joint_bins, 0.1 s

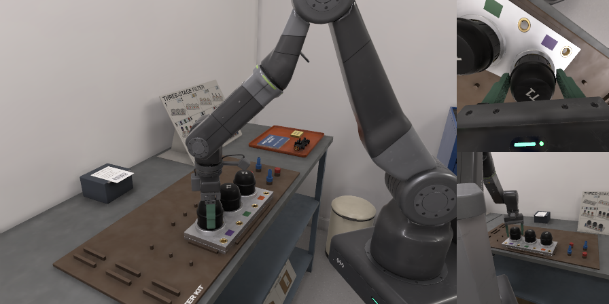R joints 26 40 95 0 45 -15, 444 -263 71, 0 0 -100, 20 98 0, 77. Torso joints 493. Base. Camera 615 435 543, -28 -88 -38, -95 30 0

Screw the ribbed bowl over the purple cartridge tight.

128 128 128 127 128 87 180 128 128 128 128
